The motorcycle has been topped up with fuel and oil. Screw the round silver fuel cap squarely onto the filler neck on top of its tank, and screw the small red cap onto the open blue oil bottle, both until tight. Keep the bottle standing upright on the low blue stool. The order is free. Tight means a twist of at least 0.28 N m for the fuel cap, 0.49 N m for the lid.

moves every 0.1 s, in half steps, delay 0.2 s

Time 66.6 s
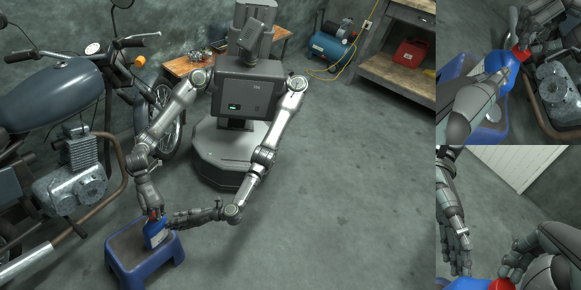C545 R453766409494599492562497421018t505536646i529571647m507573644r488551567l474550561e427757501 L482785435439526575569471566036t566376588i532329615m505316620r479328616l453353601e574749483

R490554506510530496500m501501504 L495502515
R491554505509532495500t514508500m501502504 Li500502503m501505505
R493556507509532495500i499503501 L496502514
R493556507509528495500t514505501i499504502m500503505 L496502514m501505506
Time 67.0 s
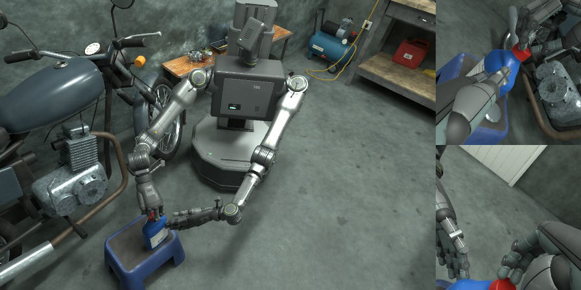C545 R453766409495600494548497412015t504538645i529569646m507572644r488551567l474550561e428758502 L482785435439526575569471566035t566376588i532329615m505317621r479328616l453353601e574750484

R493556507509522495500t514503501m500504504 Li500502502
Rl501500501
Rt513500502i500505502r500500501 Lm502505505
Rm500505505r500499502l501499502 Lm502504504
